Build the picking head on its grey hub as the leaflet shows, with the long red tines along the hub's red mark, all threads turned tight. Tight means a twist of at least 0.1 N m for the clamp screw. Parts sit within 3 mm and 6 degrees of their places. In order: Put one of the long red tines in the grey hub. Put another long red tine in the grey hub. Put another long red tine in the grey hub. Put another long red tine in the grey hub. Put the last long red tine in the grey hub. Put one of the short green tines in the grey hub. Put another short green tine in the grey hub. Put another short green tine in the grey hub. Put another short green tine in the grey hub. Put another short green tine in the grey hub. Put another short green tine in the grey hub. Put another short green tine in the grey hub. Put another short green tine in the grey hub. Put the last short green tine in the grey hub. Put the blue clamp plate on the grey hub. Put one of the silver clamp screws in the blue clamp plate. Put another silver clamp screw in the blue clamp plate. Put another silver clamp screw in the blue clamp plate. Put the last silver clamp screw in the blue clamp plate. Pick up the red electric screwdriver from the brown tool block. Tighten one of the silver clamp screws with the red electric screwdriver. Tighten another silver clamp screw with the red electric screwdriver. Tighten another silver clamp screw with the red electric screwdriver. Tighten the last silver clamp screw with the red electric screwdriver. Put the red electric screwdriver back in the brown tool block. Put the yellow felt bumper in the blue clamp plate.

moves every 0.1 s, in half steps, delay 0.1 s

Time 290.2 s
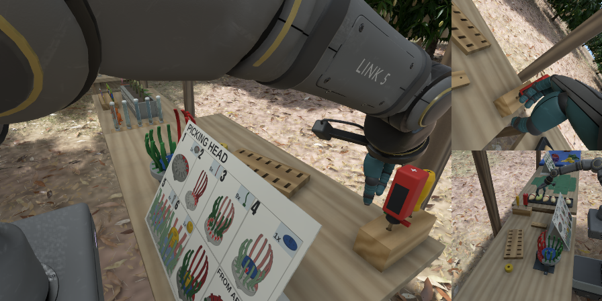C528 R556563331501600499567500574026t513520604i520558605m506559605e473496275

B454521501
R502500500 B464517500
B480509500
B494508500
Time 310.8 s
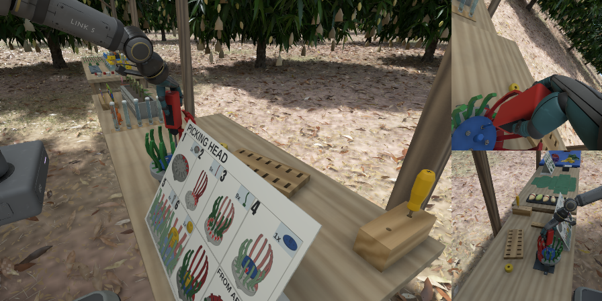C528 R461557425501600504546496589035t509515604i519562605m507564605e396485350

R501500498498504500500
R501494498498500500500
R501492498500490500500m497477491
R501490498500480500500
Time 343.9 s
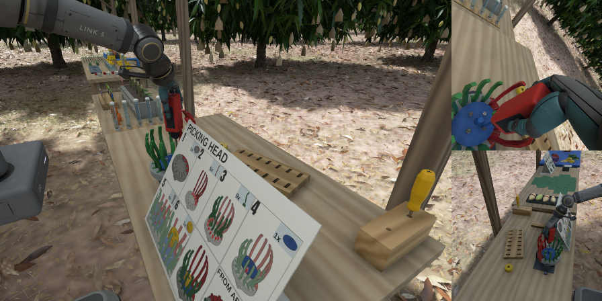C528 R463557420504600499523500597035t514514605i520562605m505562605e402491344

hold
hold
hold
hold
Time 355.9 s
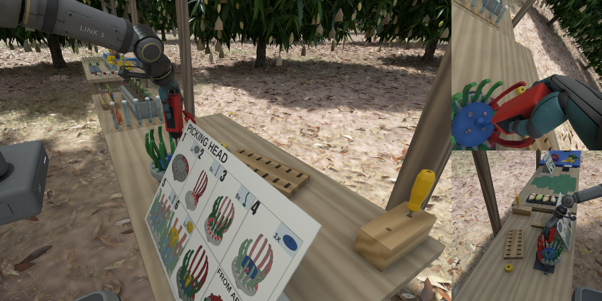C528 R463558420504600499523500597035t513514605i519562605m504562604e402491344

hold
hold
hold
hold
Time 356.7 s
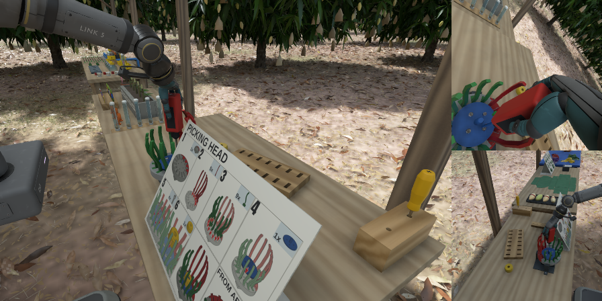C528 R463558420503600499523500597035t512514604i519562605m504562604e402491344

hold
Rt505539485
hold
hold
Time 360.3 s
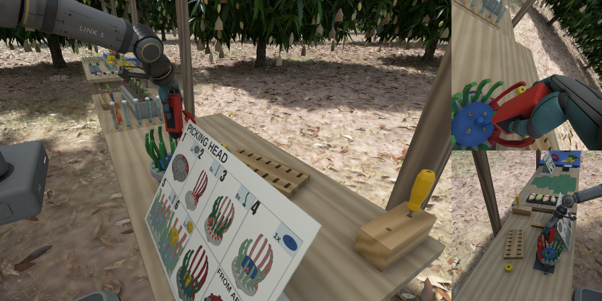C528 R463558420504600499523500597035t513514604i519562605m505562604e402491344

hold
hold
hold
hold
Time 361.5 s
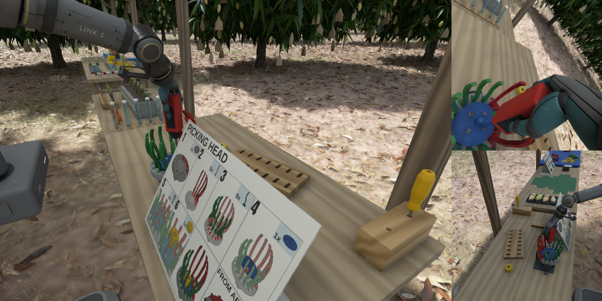C528 R463558420504600499523500597035t513514604i519562605m505562605e402491344

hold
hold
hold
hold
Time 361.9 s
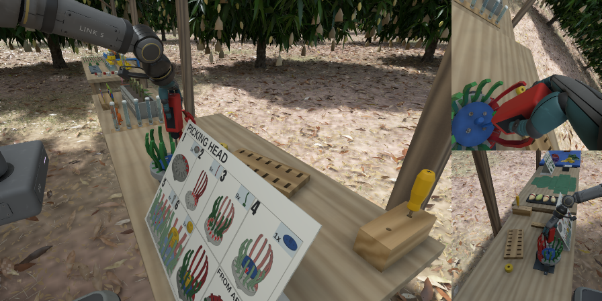C528 R463558420504600499523500597035t513514604i519562605m505562605e402491344

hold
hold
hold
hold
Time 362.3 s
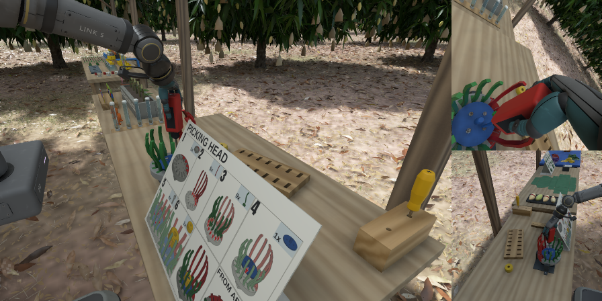C528 R463558420504600499523500597035t513514604i519562605m505562605e402491344

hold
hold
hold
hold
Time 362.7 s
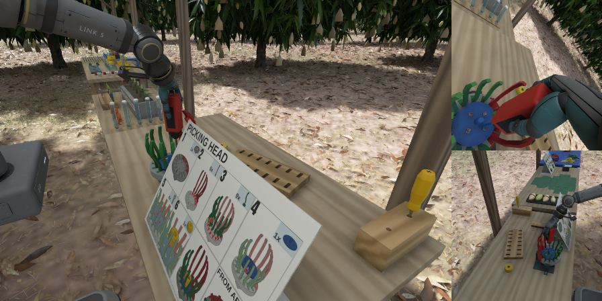C528 R463558420504600499523500597035t513514604i519562605m505562605e402491344

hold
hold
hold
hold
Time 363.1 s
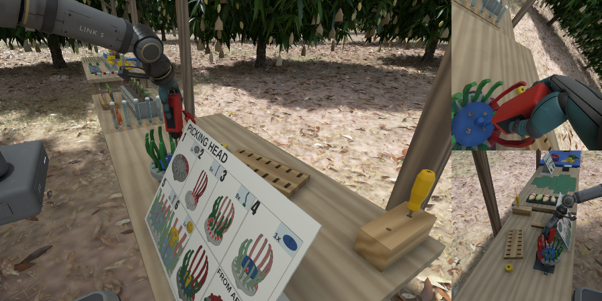C528 R463558420504600499523500597035t513514604i519562605m505562605e402491344

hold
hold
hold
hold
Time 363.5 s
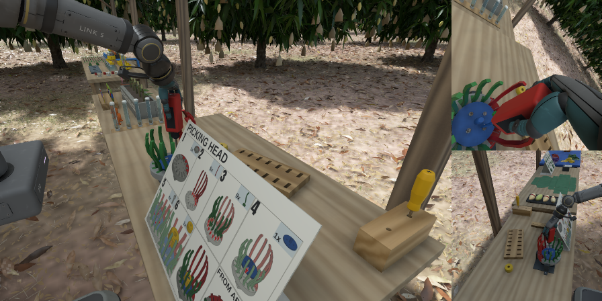C528 R463558420504600499523500597035t513514604i519562605m505562605e402491344

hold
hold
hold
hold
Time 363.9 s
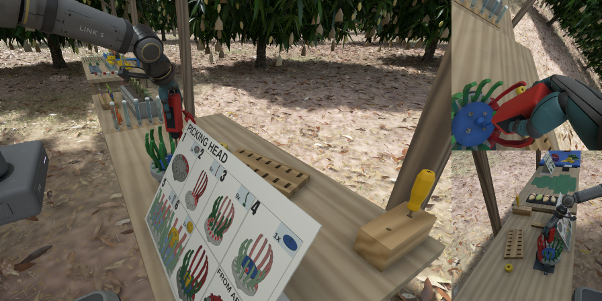C528 R463558420504600499523500597035t513514604i519562605m505562605e402491344

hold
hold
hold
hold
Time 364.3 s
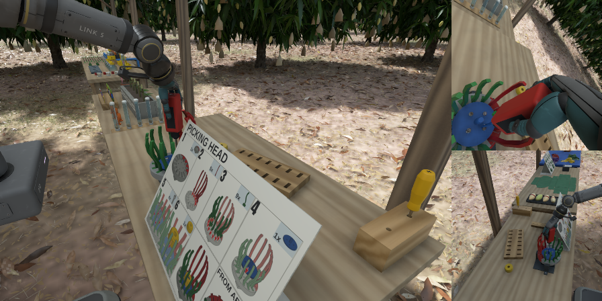C528 R463558420504600499523500597035t513514604i519562605m505562605e402491344

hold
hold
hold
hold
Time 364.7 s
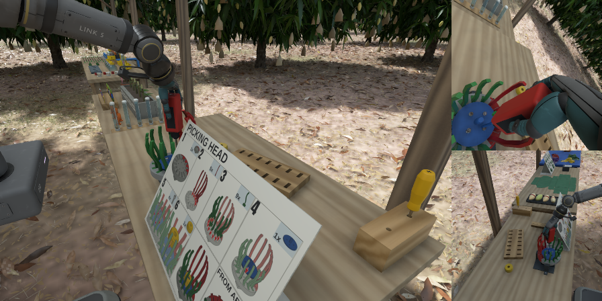C528 R463558420504600499523500597035t513514604i519562605m505562605e402491344

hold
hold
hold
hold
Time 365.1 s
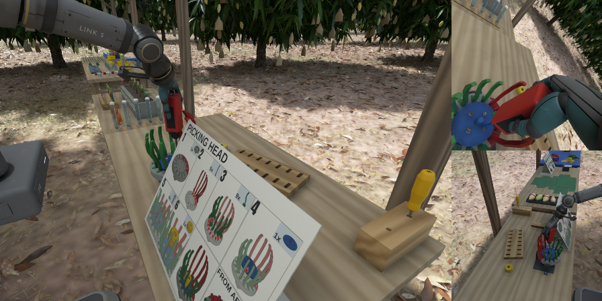C528 R463558420504600499523500597035t513514604i519562605m505562605e402491344

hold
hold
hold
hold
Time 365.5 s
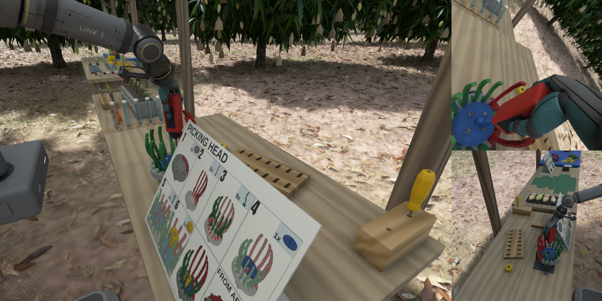C528 R463558420504600499523500597035t513514604i519562605m505562605e402491344

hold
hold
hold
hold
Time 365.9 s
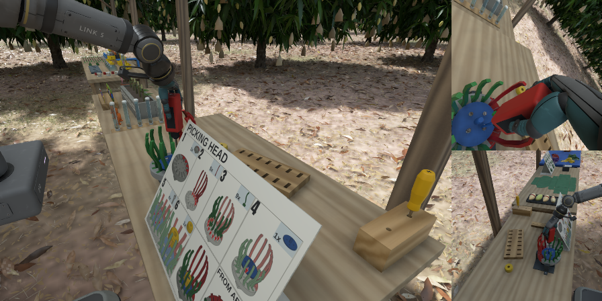C528 R463558420504600499523500597035t513514604i519562605m505562605e402491344

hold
R504518499
R504520499
hold
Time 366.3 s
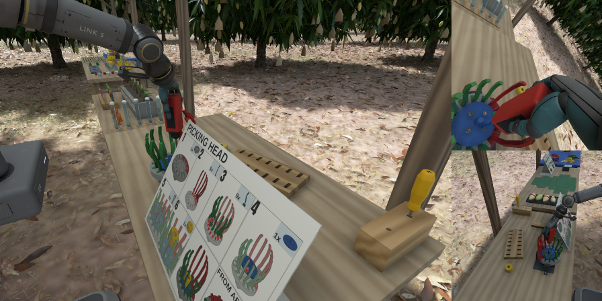C528 R463558420504600499523500597035t513514604i519562605m505562605e402491344

hold
hold
hold
hold
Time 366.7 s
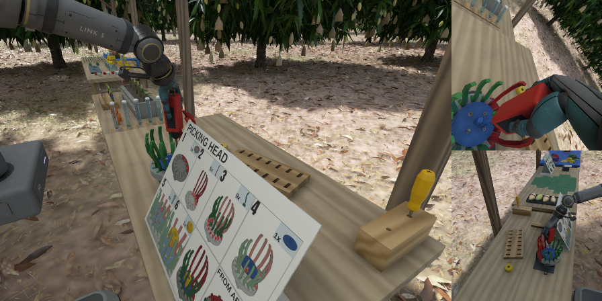C528 R463558420504600499523500597035t513514604i519562605m505562605e402491344

hold
hold
hold
hold
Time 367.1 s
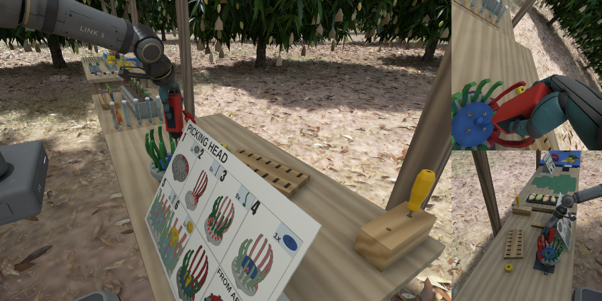C528 R463558420504600499523500597035t513514604i519562605m505562605e402491344

hold
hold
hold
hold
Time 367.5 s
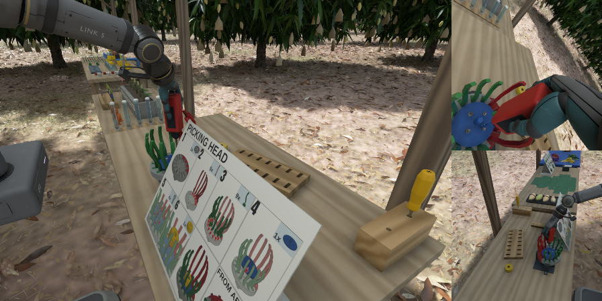C528 R463558420504600499523500597035t513514604i519562605m505562605e402491344

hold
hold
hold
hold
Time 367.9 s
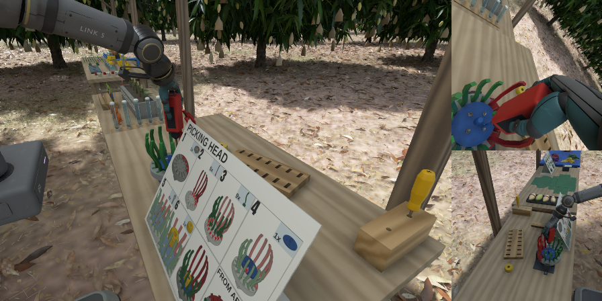C528 R463558420504600499523500597035t513514604i519562605m505562605e402491344

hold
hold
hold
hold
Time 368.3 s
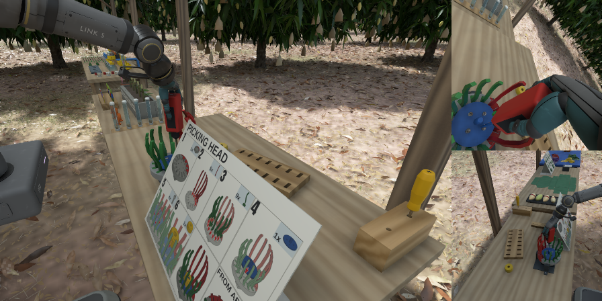C528 R463558420504600499523500597035t512514604i519562605m505562605e402491344

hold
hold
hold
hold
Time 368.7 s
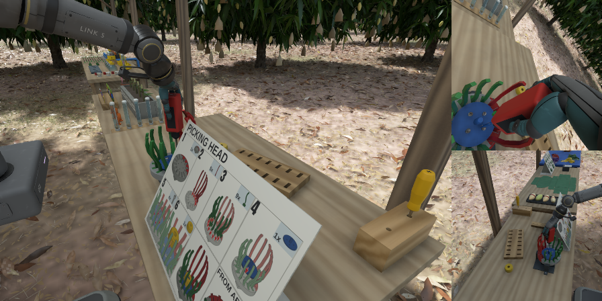C528 R463558420504600499523500597035t512514604i519562605m505562605e402491344

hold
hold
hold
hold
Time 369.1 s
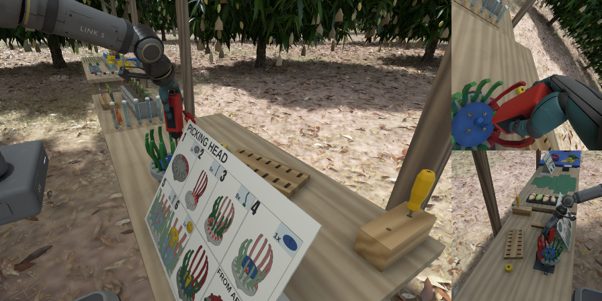C528 R463558420504600499523500597035t512514604i519562605m505562605e402491344

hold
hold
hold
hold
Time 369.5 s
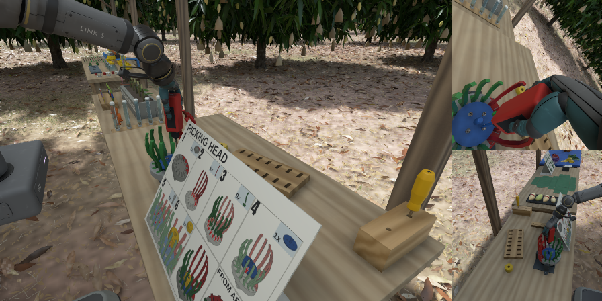C528 R463558420504600499523500597035t512514604i519562605m505562605e402491344

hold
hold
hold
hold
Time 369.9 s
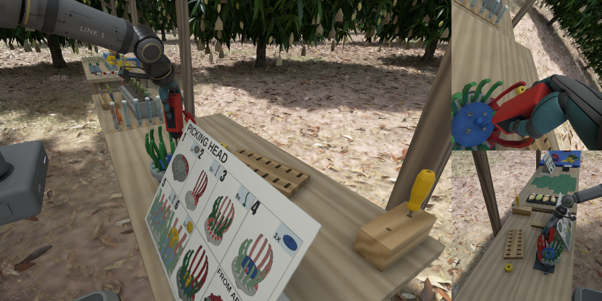C528 R463558420504600499523500597035t512514604i519562605m505562605e402491344

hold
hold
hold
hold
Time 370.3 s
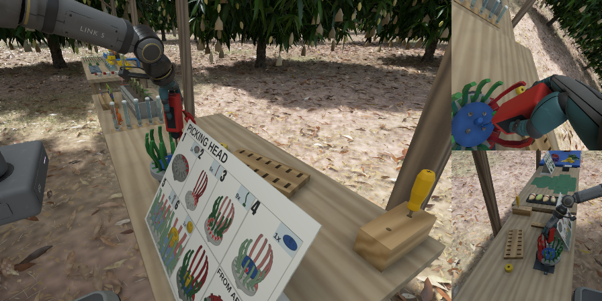C528 R463558420504600499523500597035t512514604i519562605m505562605e402491344

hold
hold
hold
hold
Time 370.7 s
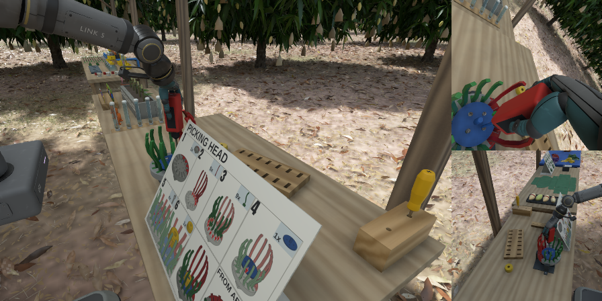C528 R463558420504600499523500597035t512514604i519562605m505562605e402491344

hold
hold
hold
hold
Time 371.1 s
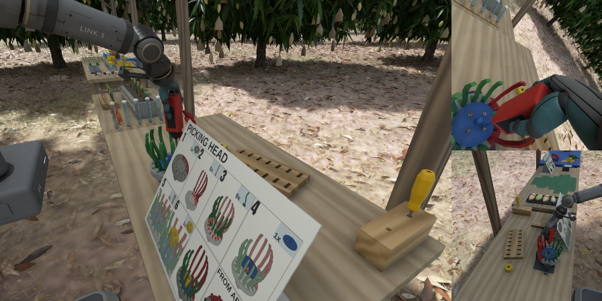C528 R463558420504600499523500597035t512514604i519562605m505562605e402491344

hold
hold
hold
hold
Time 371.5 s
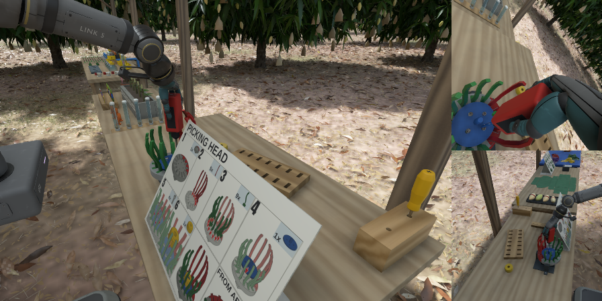C528 R463558420504600499523500597035t512514604i519562605m505562605e402491344

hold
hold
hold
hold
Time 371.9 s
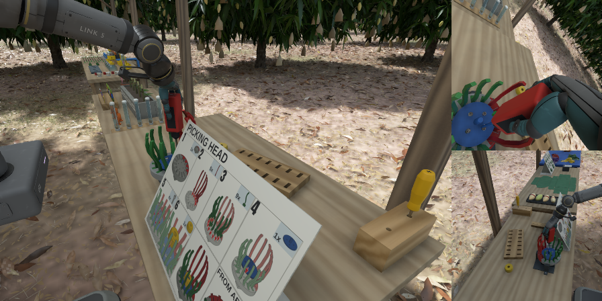C528 R463558420504600499523500597035t512514604i519562605m505562605e402491344

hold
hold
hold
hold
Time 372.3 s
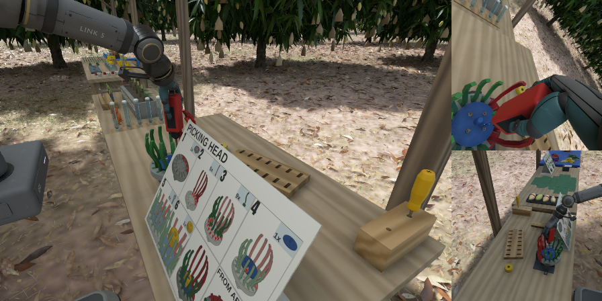C528 R463558420504600499523500597035t512514604i519562605m505562605e402491344

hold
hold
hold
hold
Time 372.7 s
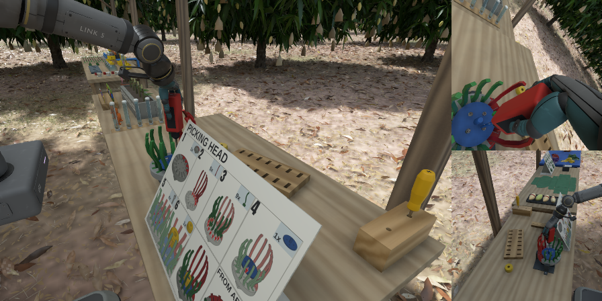C528 R463558420504600499523500597035t512514604i519562605m505562605e402491344

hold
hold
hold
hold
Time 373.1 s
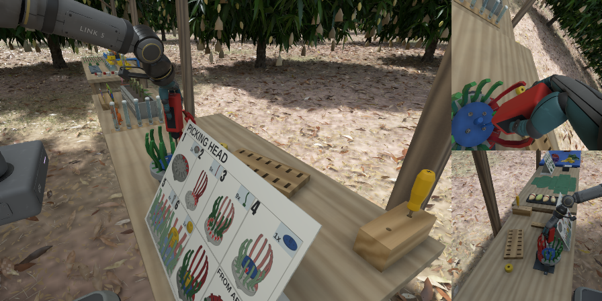C528 R463558420504600499523500597035t512514604i519562605m505562605e402491344

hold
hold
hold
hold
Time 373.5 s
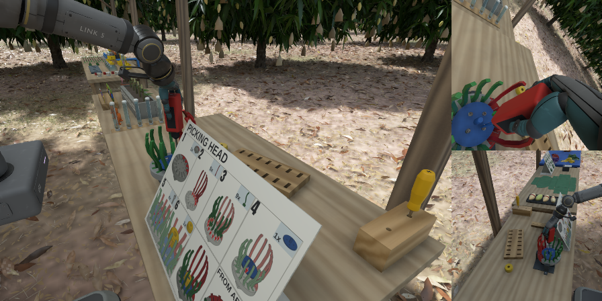C528 R463558420504600499523500597035t512514604i519562605m505562605e402491344

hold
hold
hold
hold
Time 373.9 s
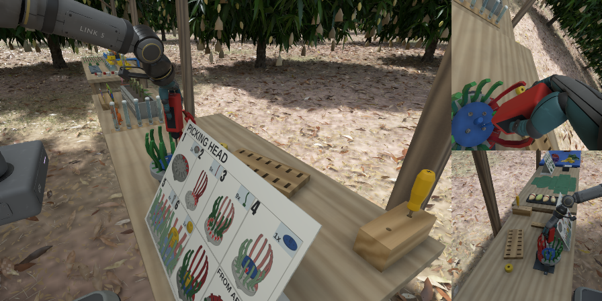C528 R463558420504600499523500597035t512514604i519562605m505562605e402491344

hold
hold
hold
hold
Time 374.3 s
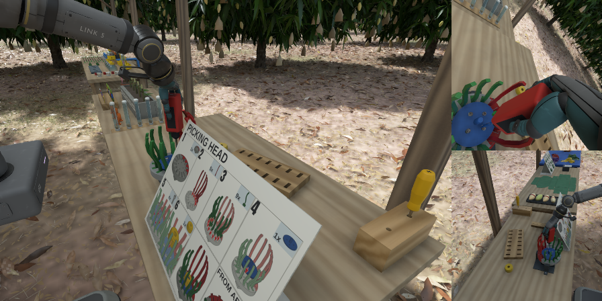C528 R463558420504600499523500597035t512514604i519562605m505562605e402491344

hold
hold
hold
R501522498
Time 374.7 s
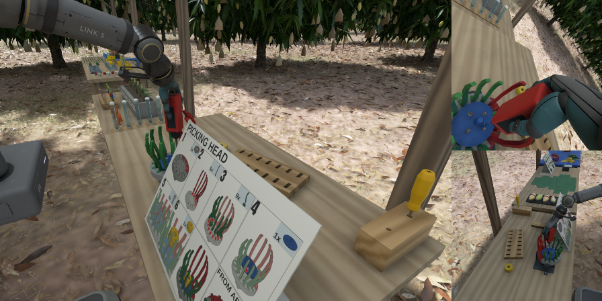C528 R463558420504600499523500597035t512514604i519562605m505562605e402491344

hold
R501524498
hold
hold
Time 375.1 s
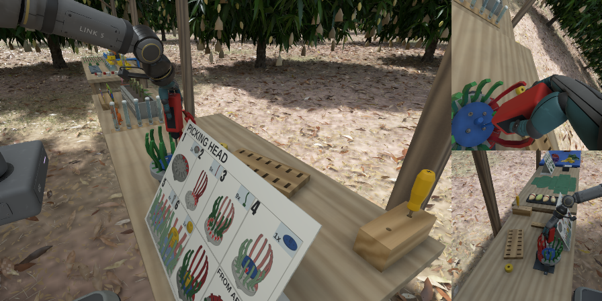C528 R463558420504600500523500597035t512514604i519562605m505562605e402491344

hold
hold
hold
hold
